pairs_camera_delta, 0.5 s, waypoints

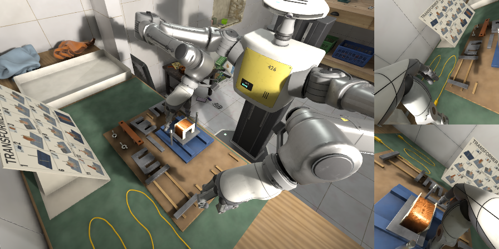R -37 -12 712, -5 68 73, -76 45 -47, 72, tips 9 -9 133, 16 111 135, 7 47 80, -11 43 71. L 91 174 431, -3 67 74, 99 -7 11, 82, tips 11 -2 134, 25 -101 136, 7 -101 135, -11 -43 71. Base. Camera 602, 3 -67 -74

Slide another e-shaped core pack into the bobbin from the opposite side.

R: position x=-54 y=-90 z=-4 rotation rx=+0.5 ry=+0.7 rz=-0.6 grip=-1 thumb thumb_x=+0 thumb_y=+0 thumb_z=+0 index index_x=+0 index_y=+0 index_z=+0 middle middle_x=+0 middle_y=+0 middle_z=+0 ring ring_x=+0 ring_y=+0 ring_z=+0 | L: position x=-89 y=-30 z=+71 rotation rx=-0.3 ry=-8.6 rz=-9.1 grip=-20 thumb thumb_x=+2 thumb_y=-16 thumb_z=+0 index index_x=+0 index_y=+8 index_z=-1 middle middle_x=+0 middle_y=+9 middle_z=-1 ring ring_x=+0 ring_y=+0 ring_z=-3 | base forward=+0 left=+0 turn_left=+0.0
